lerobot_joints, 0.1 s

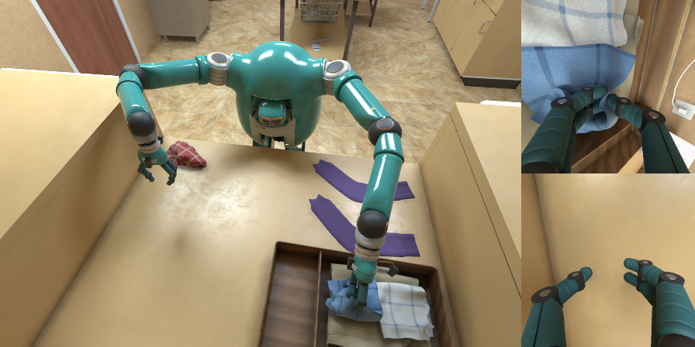R joints 101 74 -75 92 96 -93 -60, 524 -316 167, 5 -9 -99, -18 98 -9, 45, tips 0 -32 146, 12 30 147, -12 30 147. L joints 94 53 -87 47 -89 41 19, 774 356 72, 62 1 -78, 78 -1 62, 0, tips 0 6 142, 12 -8 145, -12 -9 145. Torso joints 459. Base. Camera 1015 179 878, -62 -17 -77, -21 98 -5
{"right_j1.pos": 101.0, "right_j2.pos": 74.4, "right_j3.pos": -75.0, "right_j4.pos": 92.0, "right_j5.pos": 96.3, "right_j6.pos": -93.1, "right_j7.pos": -60.1, "right_grip.pos": 35, "right_thumb_x.pos": 0.0, "right_thumb_y.pos": -31.6, "right_thumb_z.pos": 145.7, "right_index_x.pos": 11.5, "right_index_y.pos": 30.0, "right_index_z.pos": 146.6, "right_middle_x.pos": -11.5, "right_middle_y.pos": 30.4, "right_middle_z.pos": 146.9, "left_j1.pos": 93.8, "left_j2.pos": 53.1, "left_j3.pos": -87.4, "left_j4.pos": 46.7, "left_j5.pos": -89.3, "left_j6.pos": 41.1, "left_j7.pos": 18.6, "left_grip.pos": 0, "left_thumb_x.pos": 0.0, "left_thumb_y.pos": 5.7, "left_thumb_z.pos": 142.5, "left_index_x.pos": 11.5, "left_index_y.pos": -8.4, "left_index_z.pos": 145.2, "left_middle_x.pos": -11.5, "left_middle_y.pos": -8.7, "left_middle_z.pos": 144.9, "t1.pos": 459.1, "forward.pos": 0.0, "left.pos": 0.0, "turn_left.pos": 0.0}

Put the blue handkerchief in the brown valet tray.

{"right_j1.pos": 101.0, "right_j2.pos": 74.4, "right_j3.pos": -75.0, "right_j4.pos": 92.0, "right_j5.pos": 96.3, "right_j6.pos": -93.1, "right_j7.pos": -60.1, "right_grip.pos": 36, "right_thumb_x.pos": 0.0, "right_thumb_y.pos": -31.5, "right_thumb_z.pos": 145.7, "right_index_x.pos": 11.5, "right_index_y.pos": 30.0, "right_index_z.pos": 146.5, "right_middle_x.pos": -11.5, "right_middle_y.pos": 29.8, "right_middle_z.pos": 146.8, "left_j1.pos": 93.8, "left_j2.pos": 52.8, "left_j3.pos": -87.3, "left_j4.pos": 46.1, "left_j5.pos": -89.1, "left_j6.pos": 41.2, "left_j7.pos": 18.1, "left_grip.pos": 0, "left_thumb_x.pos": 0.0, "left_thumb_y.pos": -9.7, "left_thumb_z.pos": 134.1, "left_index_x.pos": 11.5, "left_index_y.pos": 6.4, "left_index_z.pos": 138.2, "left_middle_x.pos": -11.5, "left_middle_y.pos": 5.0, "left_middle_z.pos": 138.8, "t1.pos": 459.1, "forward.pos": -0.1, "left.pos": 0.1, "turn_left.pos": 0.0}
